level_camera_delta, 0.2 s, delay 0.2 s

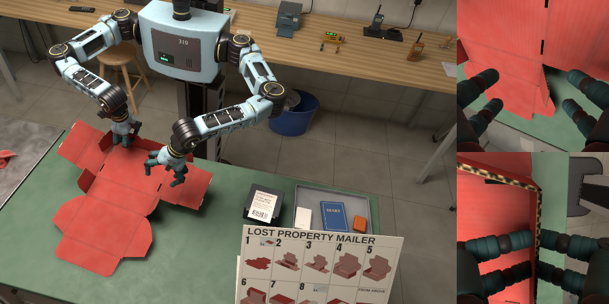R -313 918 883, 6 99 15, 32 -16 93, 0, tips 19 -5 107, 19 7 108, -19 6 108, -19 -6 107. L -170 877 694, -40 92 5, 90 40 -19, 68, tips 19 42 126, 19 -42 126, -19 -42 126, -19 42 126. Base. Camera 1882, 3 74 67, 100 -5 0

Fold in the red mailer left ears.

R500500500t500509494i500484484m500485485r500514489 L578487574510511480505t500502504i500497505m500497505r500502505 B500500500
